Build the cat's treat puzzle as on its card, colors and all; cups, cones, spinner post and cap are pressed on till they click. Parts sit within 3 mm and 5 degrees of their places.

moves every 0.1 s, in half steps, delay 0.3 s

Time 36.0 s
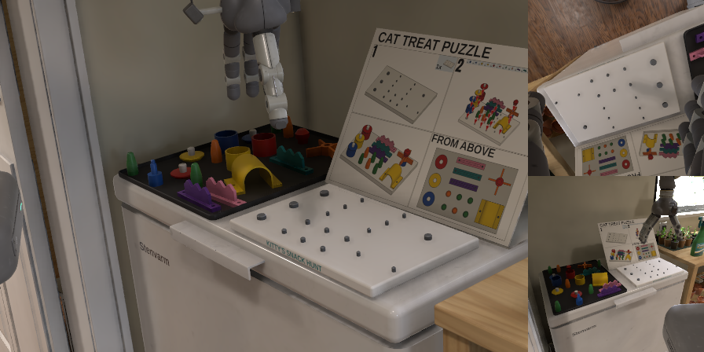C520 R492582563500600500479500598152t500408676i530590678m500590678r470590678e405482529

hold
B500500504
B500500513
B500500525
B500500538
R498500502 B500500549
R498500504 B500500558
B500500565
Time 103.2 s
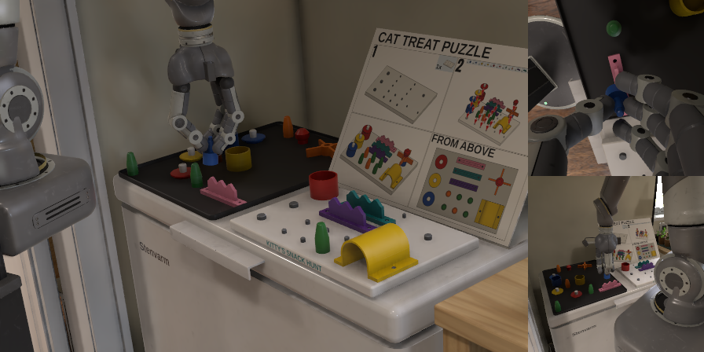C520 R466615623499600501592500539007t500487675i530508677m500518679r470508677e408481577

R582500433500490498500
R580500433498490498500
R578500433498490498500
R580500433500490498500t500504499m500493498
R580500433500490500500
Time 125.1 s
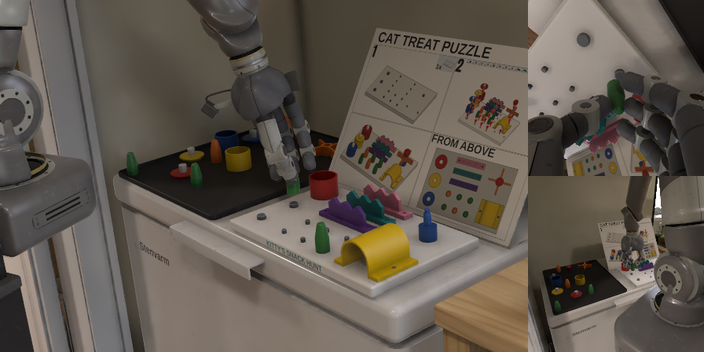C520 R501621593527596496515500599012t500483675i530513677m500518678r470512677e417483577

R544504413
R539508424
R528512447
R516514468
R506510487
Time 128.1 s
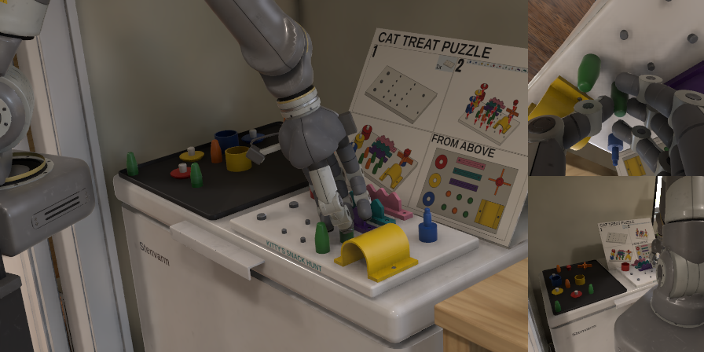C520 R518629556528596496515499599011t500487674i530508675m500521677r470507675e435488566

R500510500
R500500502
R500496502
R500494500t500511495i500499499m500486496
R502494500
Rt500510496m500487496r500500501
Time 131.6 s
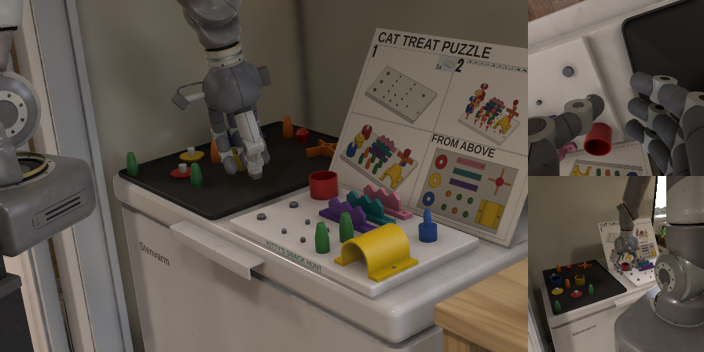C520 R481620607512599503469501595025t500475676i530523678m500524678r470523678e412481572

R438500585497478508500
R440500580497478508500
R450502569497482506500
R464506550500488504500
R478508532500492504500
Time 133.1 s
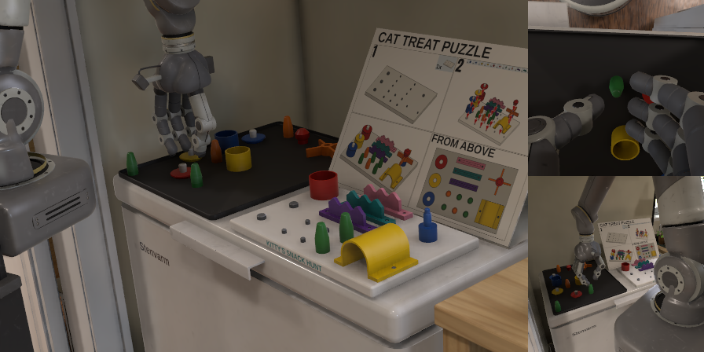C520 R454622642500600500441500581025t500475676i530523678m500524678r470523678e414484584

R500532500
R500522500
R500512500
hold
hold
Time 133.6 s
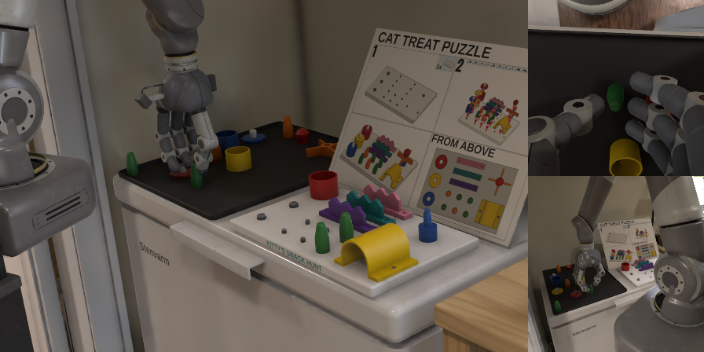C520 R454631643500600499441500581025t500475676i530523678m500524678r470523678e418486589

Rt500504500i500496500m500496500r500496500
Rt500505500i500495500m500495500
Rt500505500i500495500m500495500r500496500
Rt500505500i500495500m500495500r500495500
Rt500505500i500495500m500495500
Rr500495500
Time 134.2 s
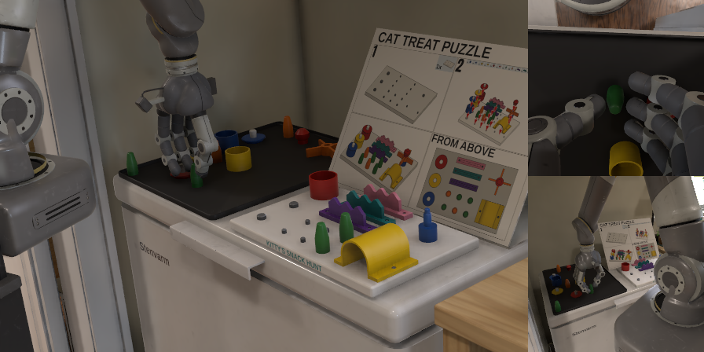C520 R454632643500600500441500581020t500477676i530521678m500521678r470521678e419487590

Rt500502499i500500499m500499500r500501500
Rt500504497i500500499m500498498r500500499
Rt500507497i500498499m500496498r500499499
Rm500495498
Rm500494498
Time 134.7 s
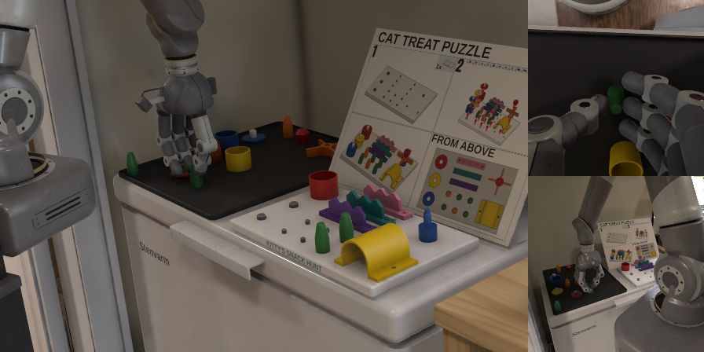C520 R454632643500600500441500581013t500481676i530515678m500518679r470516678e419487590

Rm500493498r500498500
Ri500499500
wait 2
R502482496
R507462489500498500500
R524454469502490500500
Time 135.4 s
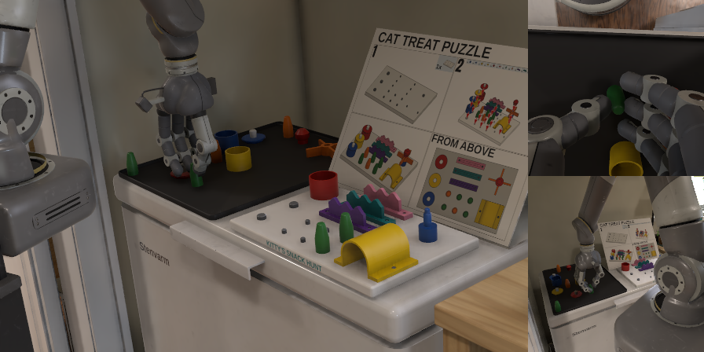C520 R454632643500600500441500581012t500483675i530513677m500519678r470514677e419487590

R540458446500484500500
R555472428500482500500
R562488419500480500500
R566496413498478500500
R568500413498478500500m500492498
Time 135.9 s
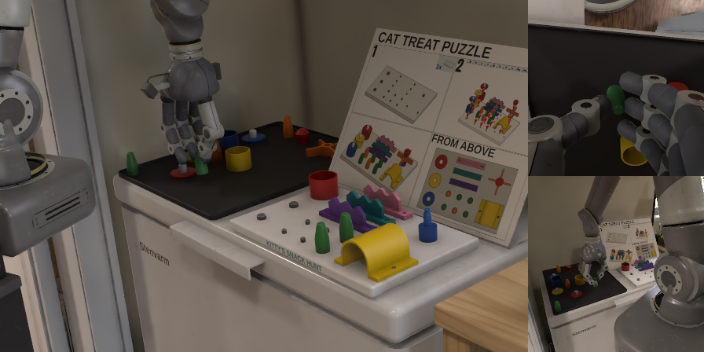C520 R459623636500600500436500577012t500483675i530512677m500519678r470514677e415483582

R566500415498478500500
R566500413498478500500
R566500415500478500500
R564500415500480500500
R564500413498480498500
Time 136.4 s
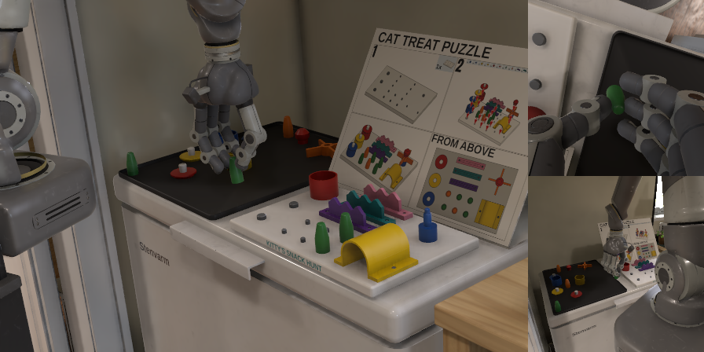C520 R477622612500600500421500562012t500483675i530512677m500518679r470514677e418483574

R566500413498478498500
R566500413498478500500i500499500m500491497
R566502415500480500500
R559504422500480498500
R552508432498482498500
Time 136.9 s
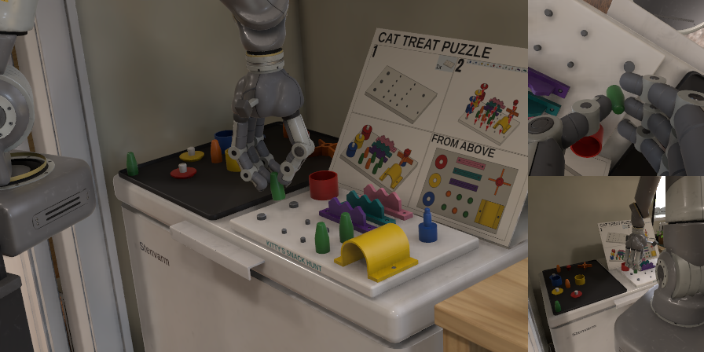C520 R495622589500600500410500544011t500483675i530512677m500518679r470514677e426484569

R536512452498488500500
R521514472e523510478
R509510489500498498500e510504481
Re501500494
R498500502
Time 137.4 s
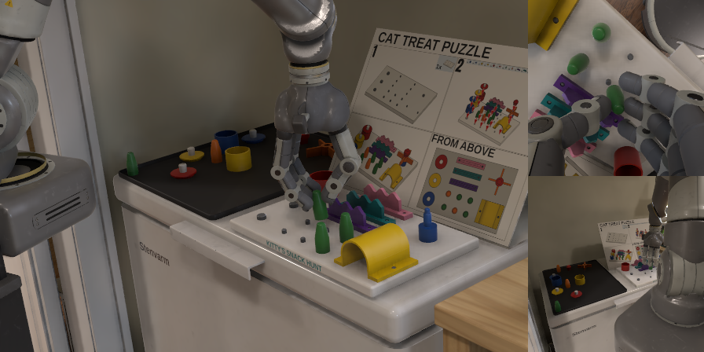C520 R510623569499600500404499528011t500483675i530512677m500518679r470513677e437489563

hold
hold
R500504500500500502500
R500508502500500504500e511506491
R500510502e512506487
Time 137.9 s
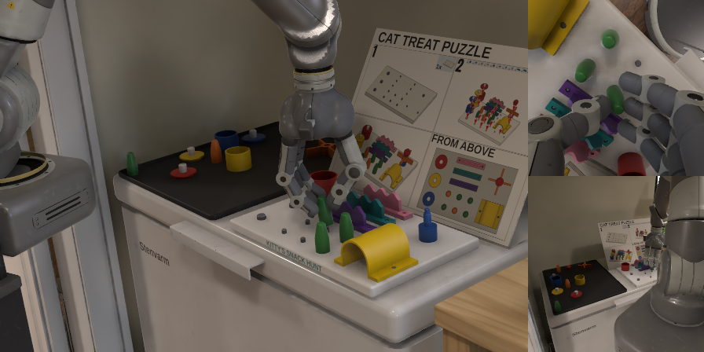C520 R511625567500600500404500527011t500483675i530512677m500518679r470513677e438489561

R500508498e509504489
R500508500e507504491
R502510500e509506491
R504510498e509506491
R504508498e509506491
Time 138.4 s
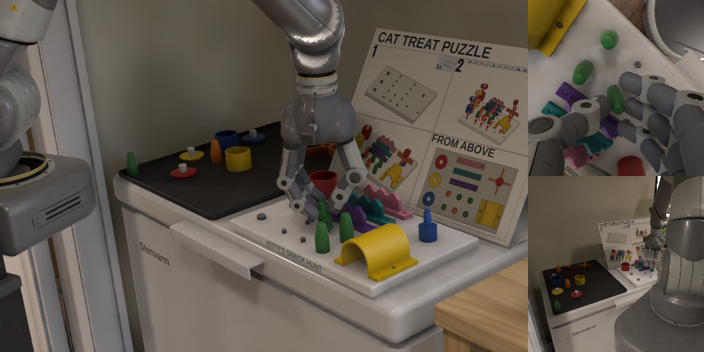C520 R511627568498600500404498527011t500483675i530512677m500518679r470513677e440490559

R502506500e507504493
hold
hold
hold
R502506500t500508498i500498499m500489496r500497499
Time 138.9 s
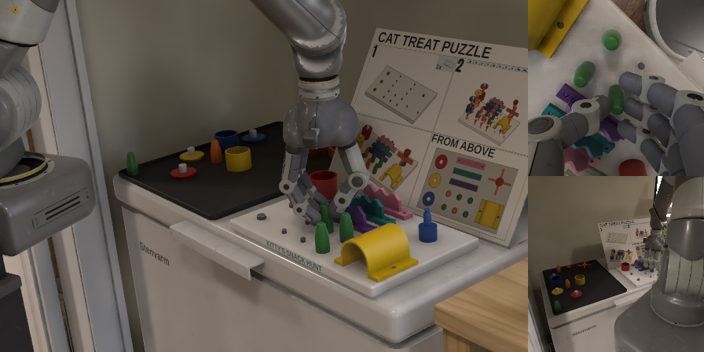C520 R512628567498600500404498527011t500483675i530512677m500518678r470513677e442491557

R504508498t500511496i500496498m500487495r500496498
R504512498t500512496
R504516498t500510496
R502520500t500509497m500487496r500499500e514510487
R502522500t500511495m500489497e514510484
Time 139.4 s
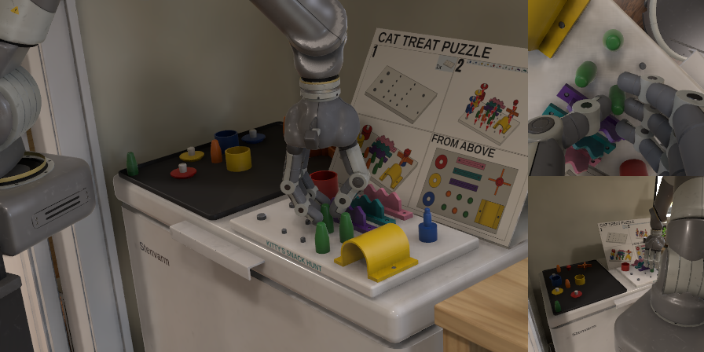C520 R512628567498600500404498527011t500484675i530509676m500518678r470511676e442492556

R502522500
Rt500511495r500499500
R500520502t500512495i500499500m500485497r500498499
Rt500513495i500498500m500484497
Rt500514494i500498499r500498499
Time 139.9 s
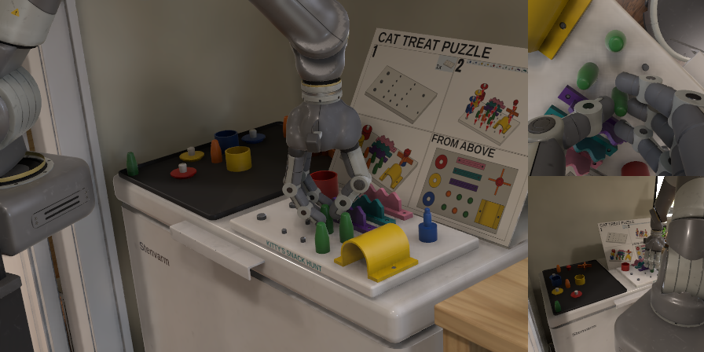C520 R513629567498600500404498528011t500487673i530508675m500522677r470509675e444492554

hold
Rt500512495
R496510502
R496500504
R496496504t500511496i500501501m500484497r500501501
R498494502m500485496
Rt500511495i500502501m500486496
Rt500510496m500487496
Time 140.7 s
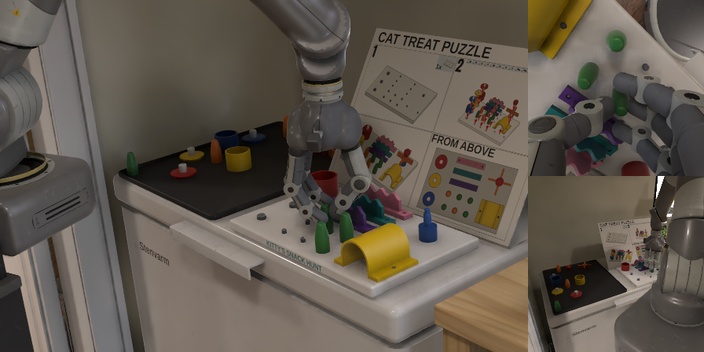C520 R513629567498600500404498528011t500487674i530506674m500522679r470507674e443492554

Rt500508497i500502501m500488497r500502501
Rt500506498i500503502m500489497r500503501
Rt500504498i500502501m500492498r500502501
R498500502t500502499i500500499m500498499r500499500
R498502502t500500499m500501500
Rt500499499i500501499m500503499r500501499
Rt500498499i500503500m500504499r500503499
Rt500496500i500505501m500505500r500505500
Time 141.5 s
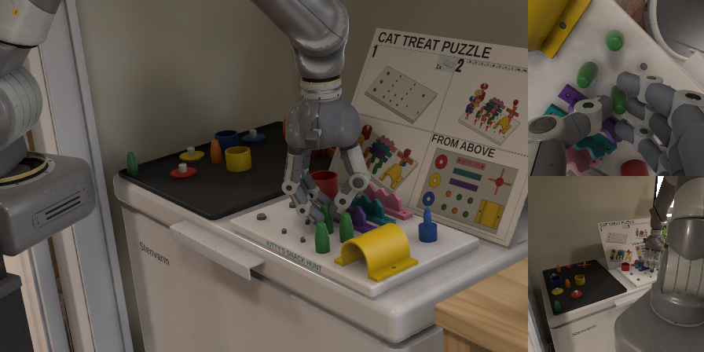C520 R513628567498600500404498527012t500485675i530509676m500521680r470510676e443492554

Rt500493501i500509502m500502500r500509502
Rt500492501i500509502m500498499r500509502
R500500500t500495501i500508502r500507502
R500498502m500497499r500504501
R497482506i500503501
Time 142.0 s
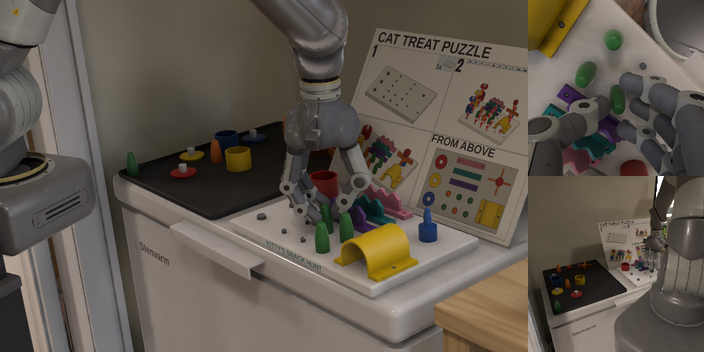C520 R512629567498600500404498527022t500481675i530513676m500526679r470514676e443492554

R492468513t500498500i500503500m500501500r500503500
R479464540i500503500m500501500
R468470567500498500500
R460482586500496500500
R455494593500496500500
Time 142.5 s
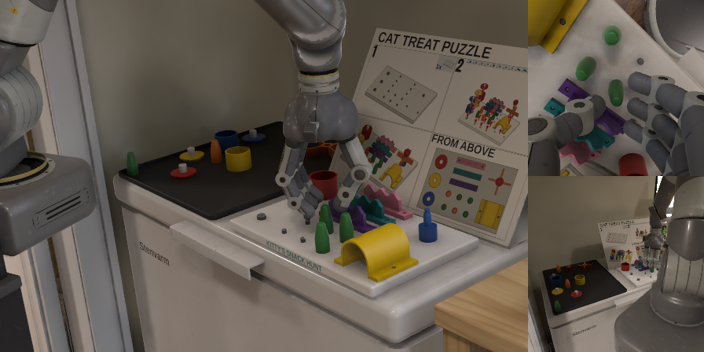C520 R512625569499600500404498527024t500476676i530522678m500523678r470521678e440490555

R454498597
R456498598500496500500
R454500597
R454502597500496500500
R454500597
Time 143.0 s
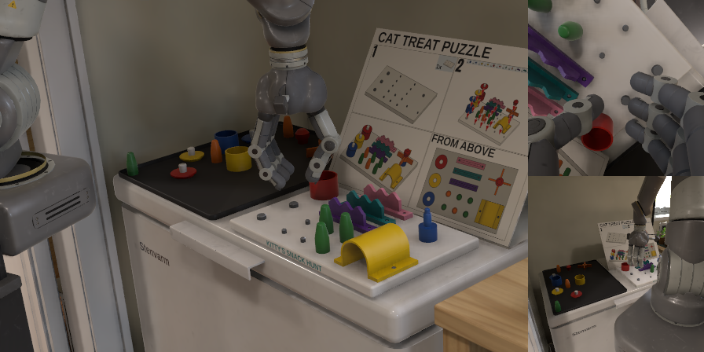C520 R501621592499600500403499525026t500474676i530524678m500524678r470523678e433486563

R454500597502496500500
R454500597502496500500
R452500597500496500500
R455500595500496500500
R454500597
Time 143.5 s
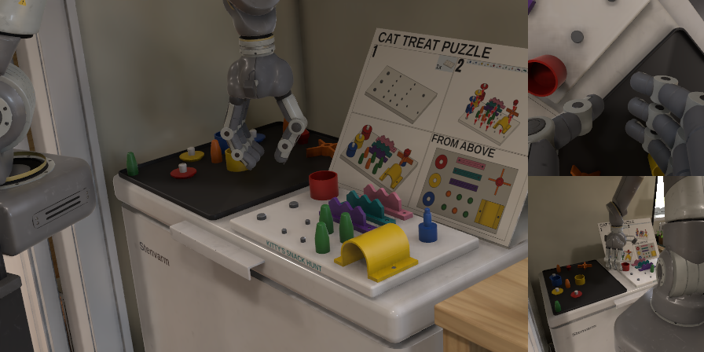C520 R488621619499600500402500522026t500474676i530524678m500524678r470523678e431486572

R454500597502496500500
R454500597
R455500595500496500500
R455500595
R457502590502498500500
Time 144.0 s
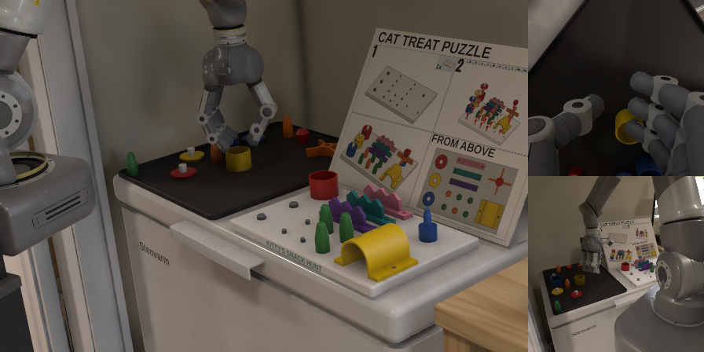C520 R476621646500600500402500518026t500474676i530524678m500524678r470523678e432489583

R463504576502496498500
R473504555
R484506534
R492504515
hold
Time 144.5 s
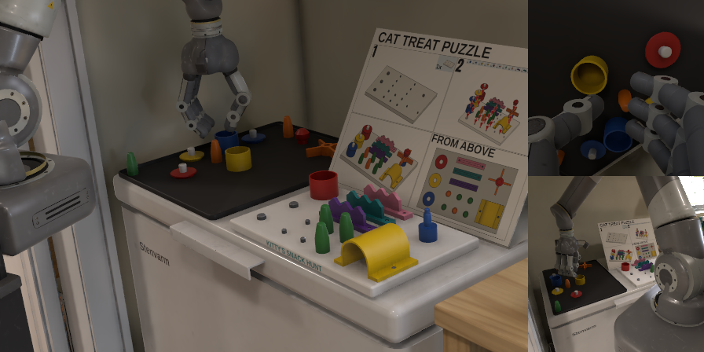C520 R464621670500600499401500516026t500474676i530524678m500524678r470523678e434495596

R500500500
hold
hold
hold
R500510500
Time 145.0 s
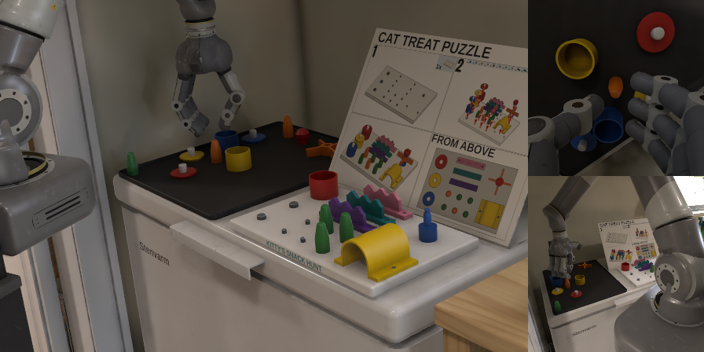C520 R462622675500600500401500515026t500474676i530524678m500524678r470523678e434496599

R502524502
R502534502
R500538500
R500532498
R500522500
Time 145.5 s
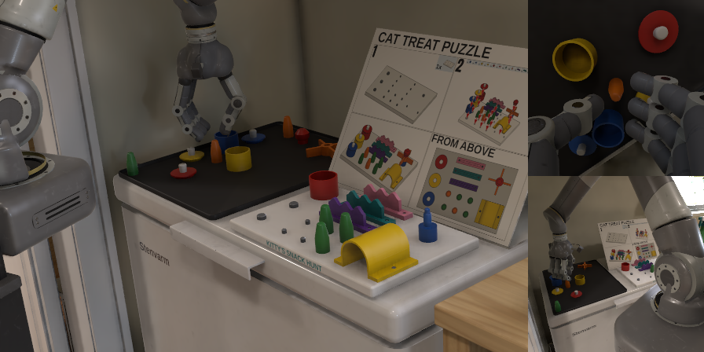C520 R462625676500600500401500515026t500474676i530524678m500524678r470523678e435497600

R500512500
hold
hold
Rt500504500i500497500m500495500r500497500
Rt500505500i500490500r500491500
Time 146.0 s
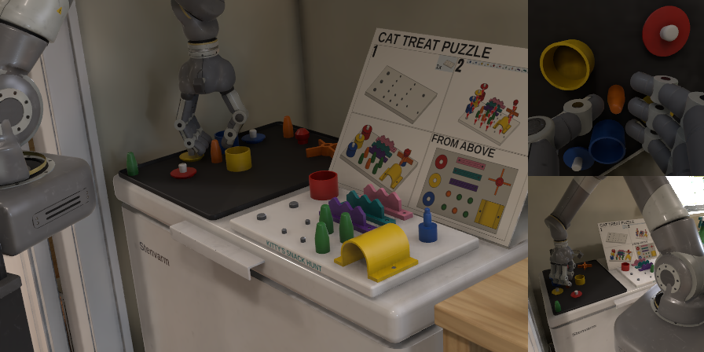C520 R462632675500600500401500515026t500474676i530524678m500524678r470523678e437500603

Rm500495500r500496500
Rt500505500i500495500m500495500r500496500
Rt500505500i500497500m500495500r500496500
Rt500502500i500501500m500499500r500500501
Rt500502499i500498500m500498499r500499500
Rt500505498i500497499m500497498r500499499
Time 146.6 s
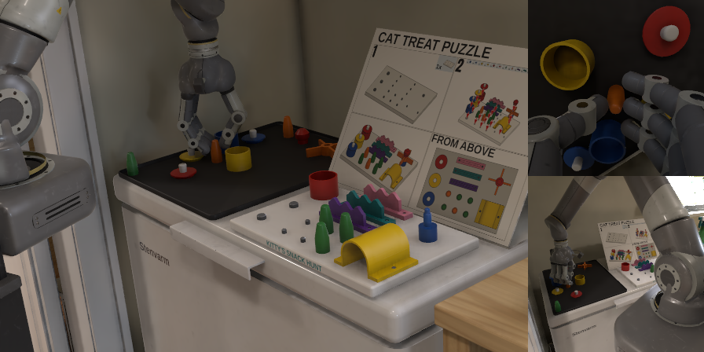C520 R462632675500600500401500515014t500480676i530515678m500518678r470517678e437500603

Rt500506497i500496499m500495498r500498499
Rr500498499
Rt500506498i500497499m500494498r500498499
hold
Rt500505499
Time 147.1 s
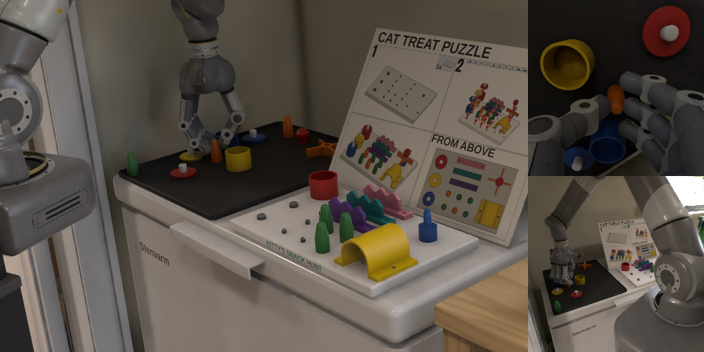C520 R462632675500600500401500515012t500482675i530512677m500518678r470515677e437500603

R500496500t500504499
R500482498m500493498r500499500
R501466494
R507450475500502500500
R513444453500504500500
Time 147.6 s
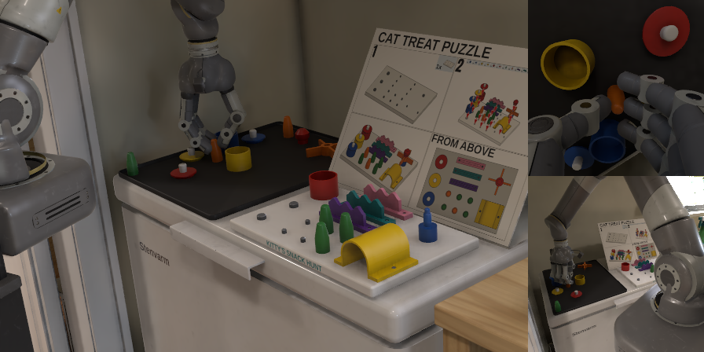C520 R462631675500600500401500515011t500483675i530510676m500518678r470513677e437500603

R520456428500506502500
R526474410500506502500
R529490403500508500500
R530498401498508500500
R529500403498506502500
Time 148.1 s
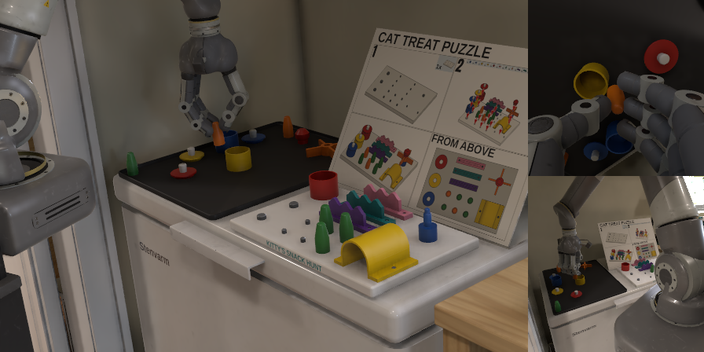C520 R465619663500600501402500518011t500483675i530510676m500518678r470513677e432492592

R534500401498506502500
R536500401498508500500
R535500403500508500500
R539500406500508500500
R543498404498508500500
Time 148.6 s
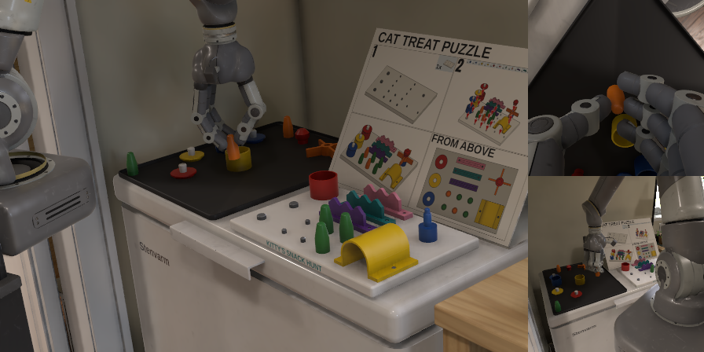C520 R474618636500600500403500525011t500483675i530510676m500518678r470513677e427486578

R545500405498506500500
R545500409498506500500
R549500409498508500500
R551500411500508500500
R553502411500508500500
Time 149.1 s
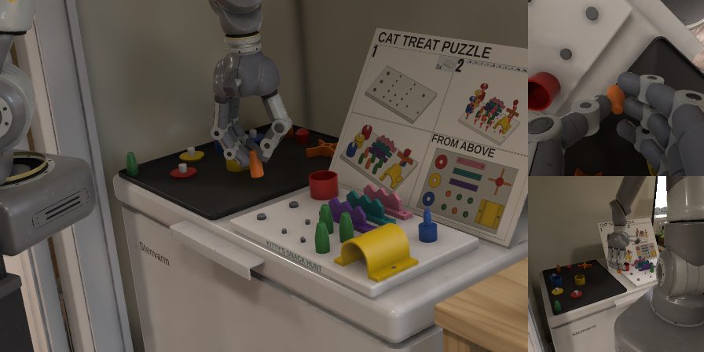C520 R486618609500600500405500531011t500483675i530510676m500518678r470513677e424483569

R553504411498508500500
R545510423498506500500
R538520434498504500500
R525524459
R512526481500502498500
